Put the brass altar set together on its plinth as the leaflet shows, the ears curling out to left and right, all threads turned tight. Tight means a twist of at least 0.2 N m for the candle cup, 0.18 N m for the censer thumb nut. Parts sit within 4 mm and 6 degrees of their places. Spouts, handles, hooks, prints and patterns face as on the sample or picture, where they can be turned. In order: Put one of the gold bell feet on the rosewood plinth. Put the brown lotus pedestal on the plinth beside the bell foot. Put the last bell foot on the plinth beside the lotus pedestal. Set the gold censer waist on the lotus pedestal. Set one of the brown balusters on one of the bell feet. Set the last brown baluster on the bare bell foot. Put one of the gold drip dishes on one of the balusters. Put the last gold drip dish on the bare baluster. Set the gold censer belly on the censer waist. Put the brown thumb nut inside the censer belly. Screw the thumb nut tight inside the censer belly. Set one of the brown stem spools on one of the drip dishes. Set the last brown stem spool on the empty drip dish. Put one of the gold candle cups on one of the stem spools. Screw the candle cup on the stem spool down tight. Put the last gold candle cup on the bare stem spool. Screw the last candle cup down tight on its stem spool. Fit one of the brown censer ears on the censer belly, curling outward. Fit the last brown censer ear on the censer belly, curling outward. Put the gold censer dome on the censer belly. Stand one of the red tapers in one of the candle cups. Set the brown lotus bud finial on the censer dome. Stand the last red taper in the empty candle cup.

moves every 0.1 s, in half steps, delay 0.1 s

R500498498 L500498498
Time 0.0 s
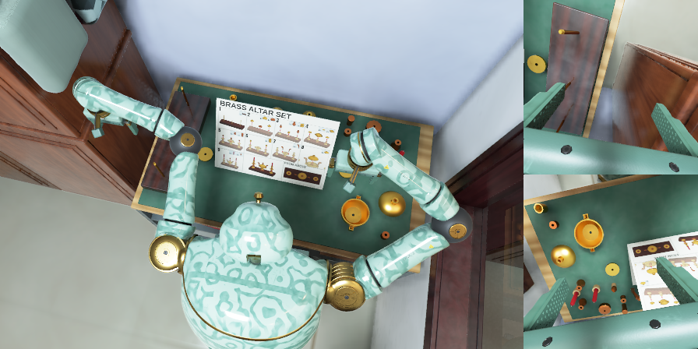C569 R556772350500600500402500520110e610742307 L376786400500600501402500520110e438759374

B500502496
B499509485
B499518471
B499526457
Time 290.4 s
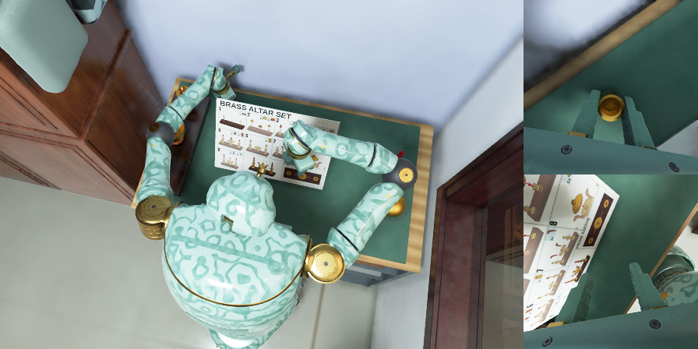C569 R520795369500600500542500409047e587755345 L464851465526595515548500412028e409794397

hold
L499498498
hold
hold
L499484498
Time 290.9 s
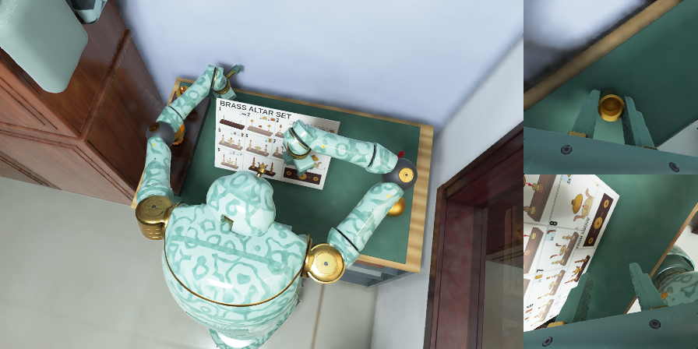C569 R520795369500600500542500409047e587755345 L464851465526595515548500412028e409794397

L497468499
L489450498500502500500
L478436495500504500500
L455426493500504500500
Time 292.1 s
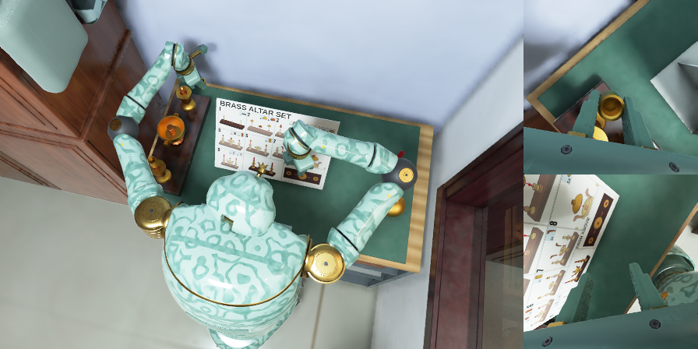C569 R520795369500600500542500409047e587755345 L434811460527595512538501408028e381772392

L430462484500506500500
L446484487
L464498492500502500500
L481502496
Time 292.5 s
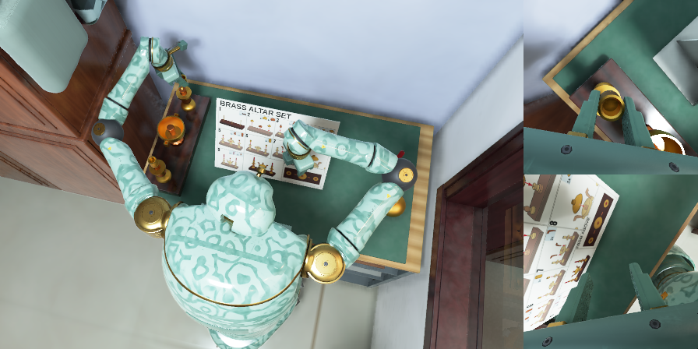C569 R519795369500600500542500409047e587755345 L421805457528595511535501406028e374770388

hold
hold
hold
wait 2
L501502497
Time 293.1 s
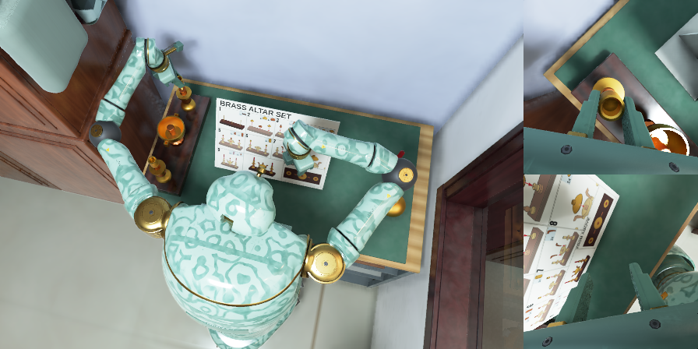C569 R520795369500600500542500409047e587755345 L420805457528595511535501406028e374770387

L501506497
L499508498
L500508500
L500508500
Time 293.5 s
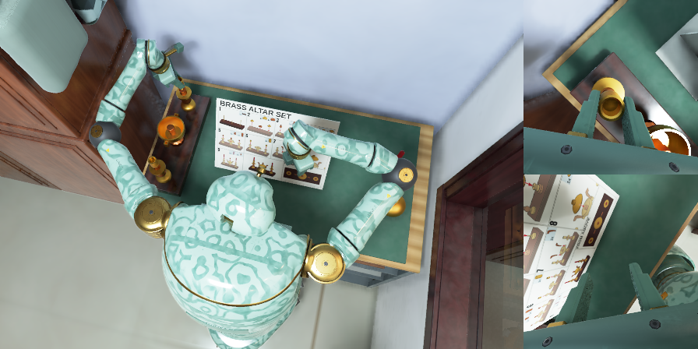C569 R520795369500600500542500409047e587755345 L420807457528595511535501406028e374771387

L502508499
L501506497498500501500
L499506498
L499508498
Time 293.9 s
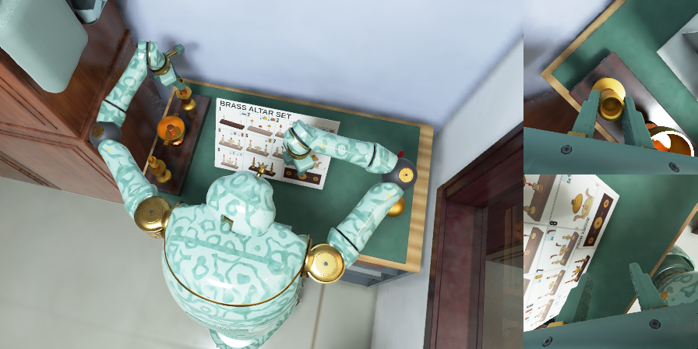C569 R520795369500600500542500409047e587755345 L420809457527596510535500406028e374772387

L499508498e500514500
Le500510500
hold
hold
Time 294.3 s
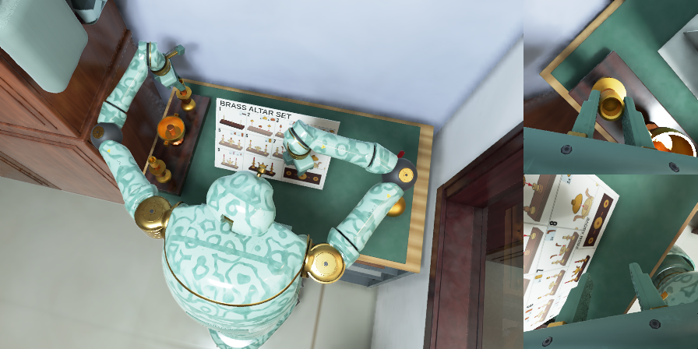C569 R520795369500600500542500409047e587755345 L420810457527596510535500406028e374773387

L502502499500500500512
hold
hold
hold
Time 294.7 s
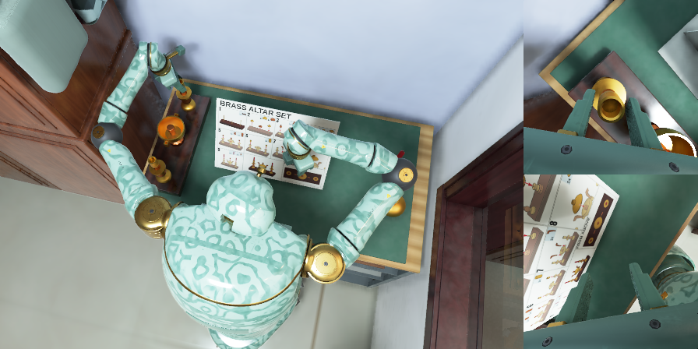C569 R520795369500600500542500409047e587755345 L420811457527596510535500406040e374773387

L499498498499500503500
L499498498497500507500
L499500498494500516500
L498502497492500524500
L496500498490500528500
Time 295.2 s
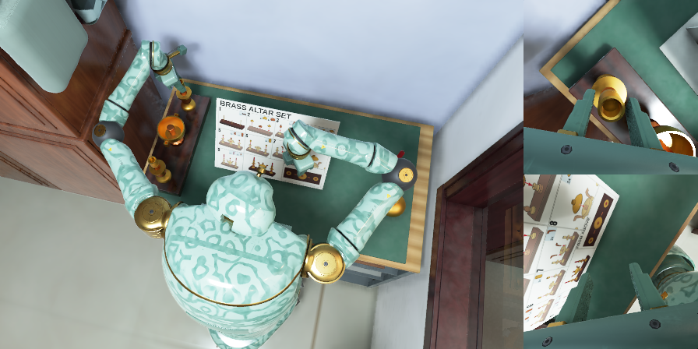C569 R519795369500600500542500409047e587755345 L420811457521597508535500406040e376772389

L496500498489500531500
L497498499490486525500
L499498498495462510500
L501498497499436503500
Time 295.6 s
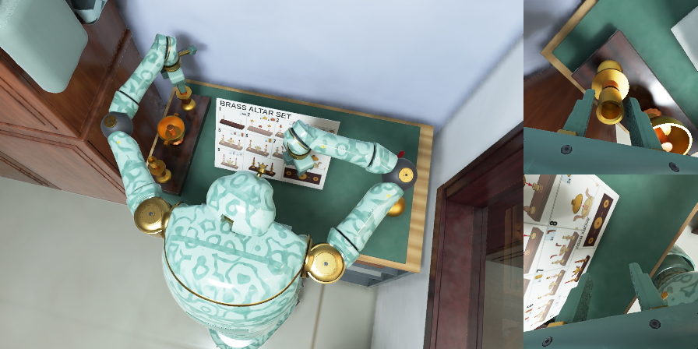C569 R520795369500600500542500409047e586755345 L419811457500600500542500409040e385767393

L499498498500412500500
L499498498500400500500
L500500500500396500500
L500500500500396500500
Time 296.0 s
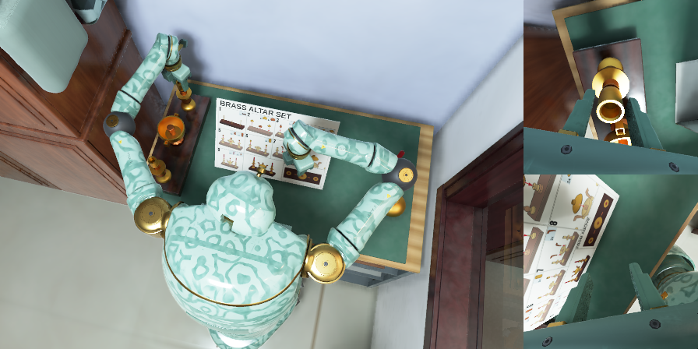C569 R520795369500600500542500409047e587755345 L419811457500600500589500454040e385769394

L499500498500396500500
L499498498500396500500
L501498497500396500500
L502498499500396500500e503502501
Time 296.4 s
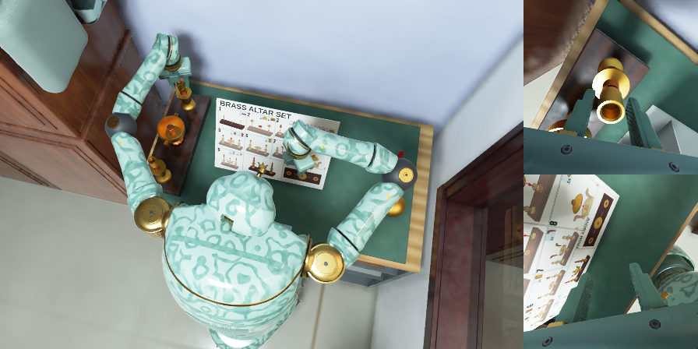C569 R520795369500600500542500409047e587755345 L419811457500600500595500531040e385771394

L500498500500398500500
L499498498500398500500e501498502
L499500498498396501500
L500500500498396501500e499494498
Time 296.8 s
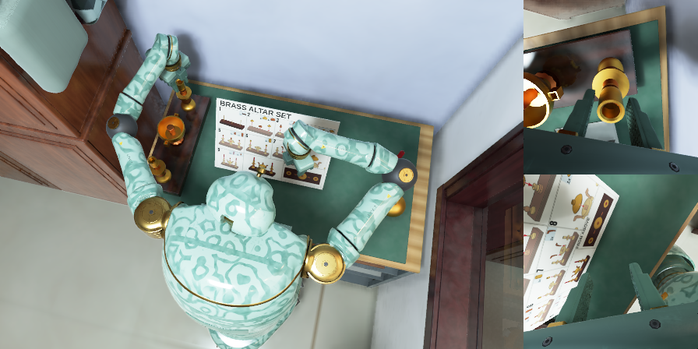C569 R520795369500600500542500409047e587755345 L419811457500600500546499589040e386771394

L502500499500396500500
L499498498500396500500e497498499
L499498498500396500500
L499498498500396500500e500500500
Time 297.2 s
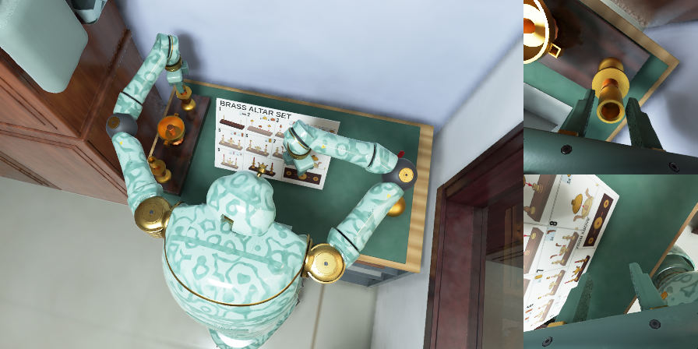C569 R520795369500600500542500409047e587755345 L419811457500600500470500595040e385771394

L501498497500396500500
L501498497500396500500e500498500
L502500499500396500500
L500498500500398500500
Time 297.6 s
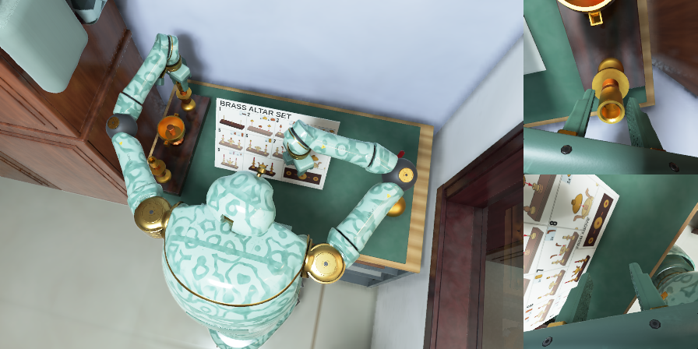C569 R520795369500600500542500409047e587755345 L419811456500600500412500547040e385771394

L499500498500402500500
L499498498500426500500
L500498500500466500500
L500498500500492500500
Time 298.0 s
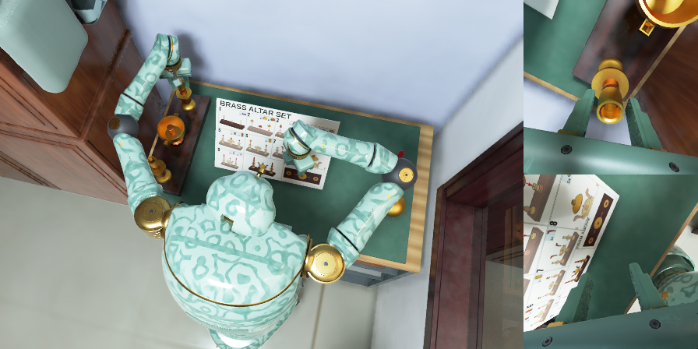C569 R520795369500600500542500409047e587755345 L419811457500600500401500490040e386773394

hold
hold
L499500498500500500484
hold
hold
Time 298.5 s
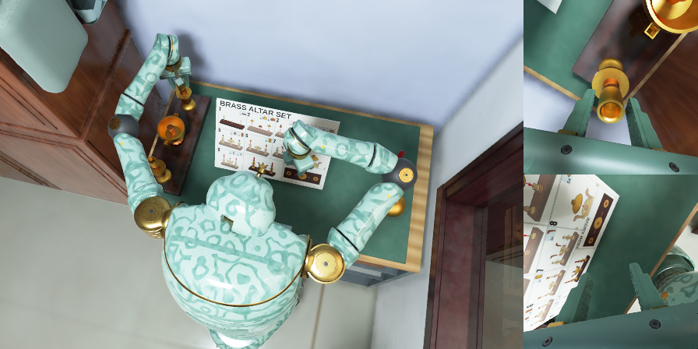C569 R520795369500600500542500409047e587755345 L419811457500600500401500486028e386773394

hold
L501498497500514500494
L501498497500540500500
L501498497500568500500
